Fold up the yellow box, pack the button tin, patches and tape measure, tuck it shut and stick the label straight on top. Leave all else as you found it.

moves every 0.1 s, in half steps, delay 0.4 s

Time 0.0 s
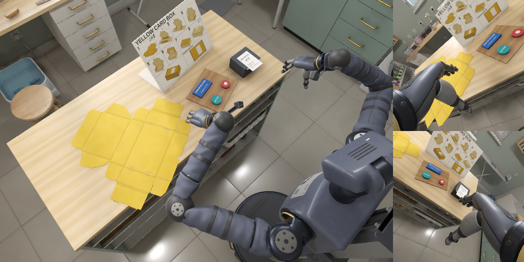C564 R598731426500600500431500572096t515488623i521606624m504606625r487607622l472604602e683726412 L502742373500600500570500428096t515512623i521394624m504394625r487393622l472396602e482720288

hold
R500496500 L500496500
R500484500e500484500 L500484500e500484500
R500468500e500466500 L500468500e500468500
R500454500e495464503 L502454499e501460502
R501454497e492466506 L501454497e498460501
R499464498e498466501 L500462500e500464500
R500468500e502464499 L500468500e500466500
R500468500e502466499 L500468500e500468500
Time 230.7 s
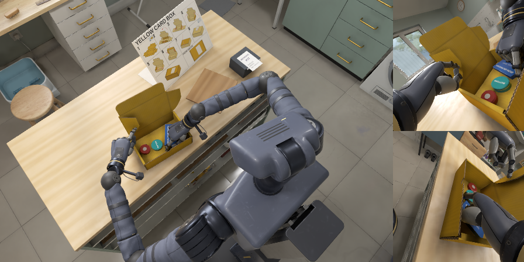C564 R472789375496600498408496461000t533579594i529611621m506540564r490537559l478538555e567724415 L423766367502579561497561421000t533422594i531391621m505460564r490462559l478463555e448757247

Li498498499
Ri502493503 Li497499500
Li497500500
Ri502492503 L497502495497502499500
Ri502491503 L495496467490510499500i498500500
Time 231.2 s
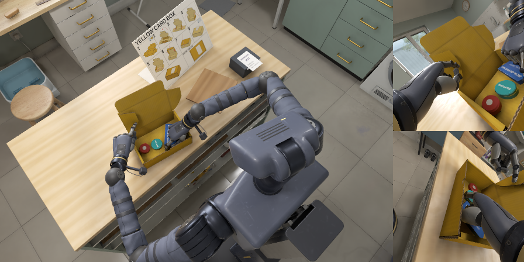C564 R472789375497600498408496461000t533579594i527612620m506540564r490537559l478538555e567724415 L423766369501579562498562421000t533422594i531388620m505460564r490462559l478463555e448758249

L488490438484518501500i498501500
Ri501490503 L473488429478520503500i498501501
L460488436473520503500
Ri502490504 L463486441470524505500i501501500
L476482442467530508500
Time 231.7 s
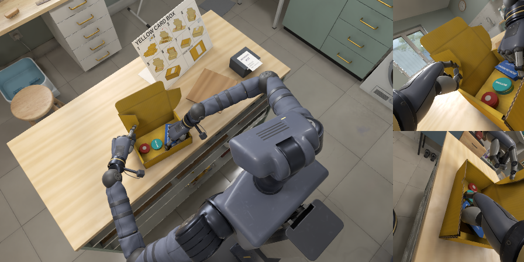C564 R471789375497600498408496462000t533579594i529612620m506540564r490537559l478538555e567724415 L422765362505582557491557418000t533422594i528389621m505460564r490462559l478463555e445754244

L493478442465534509500
L504478447466532510500
L505488468478520507500
L501496490
hold
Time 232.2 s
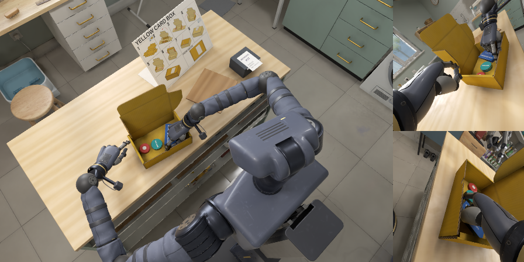C564 R471789375496600498408496462000t533579594i529611621m506540564r490537559l478538555e567724415 L415761344510595529467531411000t533422594i528390621m505460564r490462559l478463555e433740241

L498500501
hold
hold
Ri501491502 L501500502
hold
Ri501490503
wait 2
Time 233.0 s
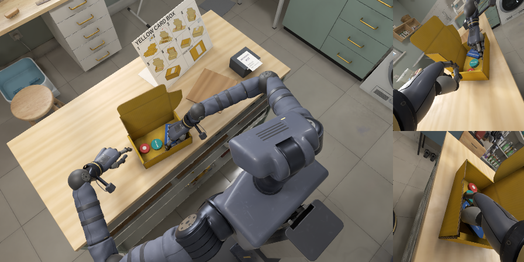C564 R471789375496600498408496462000t533579594i529611621m506540564r490537559l478538555e567724415 L416759339509598519458521412000t533422594i529390621m505460564r490462559l478463555e430736241

R506462498 L542514527492516506500
R506410498e493444519 L585526556485530510500
R504378507502502496500i500501500 L603528569482536512500
R520384516500506500500i499507498 L600530564483534514500
R552416535497514507500i499507498 L581550550486528512500
R584454557498522511500i499504498 L558574533490520507500
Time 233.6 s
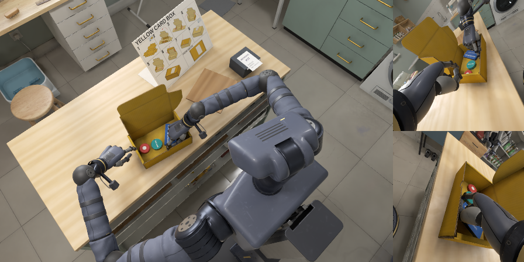C564 R472780375499600499408498461000t533578595i530602624m506540564r490537559l478538555e567719417 L425762345507599513448515416000t533422594i529390621m505460564r490462559l478463555e430738248

R598476569496528515500i500502499 L531584518495510503500
R598484576497530517500e650478484 L512584507
R587488584497530517500 L502564499
R567490595497530514500 L498540497
R536498608499528513500 L499532498
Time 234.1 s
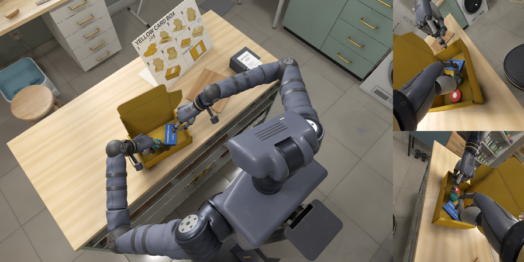C564 R488760387490600498403490477000t533578595i529609621m506540564r490537559l478538555e591710420 L443778357500600500429500429000t533422594i529390621m505460564r490462559l478463555e433745265

R502504616499526513500 L500528500
R463510604500522507500 L500522500i500501501
R436514581501516504500 L500522500i500500501
R431514534 Li499502501
R441510491
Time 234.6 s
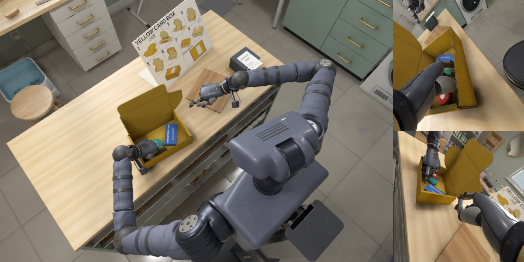C564 R501758414476597501403476504000t533578595i529610621m506540564r490537559l478538555e615705414 L443789356501600502429502429000t533422594i529390621m505460564r490462559l478463555e436748264

R466504482e467508508
R489502495e488498503 Li498503502
Li498503502
Li498504502
hold
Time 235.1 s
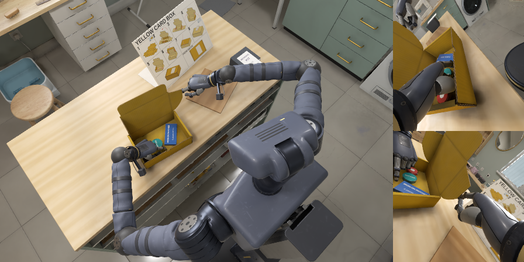C564 R487760421474597503404474511000t533578595i529610621m506540564r490537559l478538555e602710417 L443789356503600503429504429000t533422594i530388620m505460564r490462559l478463555e436749264

hold
R498502504 Li498504502
hold
R498502504
Li498503501
hold
Li497503501
R505502489 Li497504501
R516502463
R523504444499502503500 Li497505502
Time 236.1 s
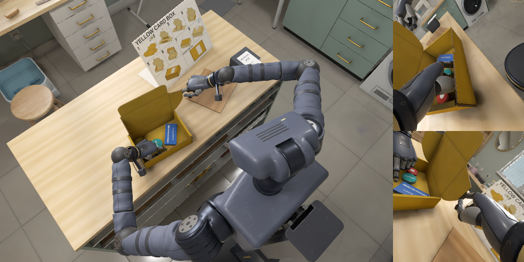C564 R487761422474597503404474511000t533578595i529610621m506540564r490537559l478538555e602710418 L443789357503600503429504429000t533422594i529389621m505460564r490462559l478463555e436749264

R520508436500500507500
R504510437502500511500
R484512439502504518500
R464512445504508524500
R447512456504512528500i503503499
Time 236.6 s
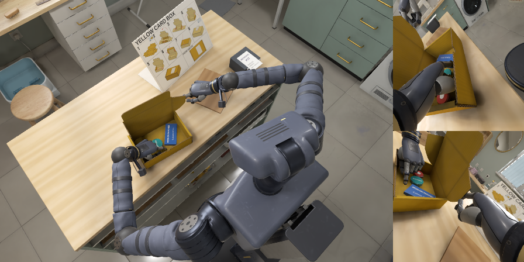C564 R491761411471596503405471512000t533578595i528609622m506540564r490537559l478538555e607712416 L444789357503600503429504430000t533422594i529390621m505460564r490462559l478463555e436749264

R437512470504516528500i504504498 Li498505502
R432512485506518527500i504505498
R431514500508518523500i504506498e447584463
R432516516507518517500i503505498
R447514521503514512500
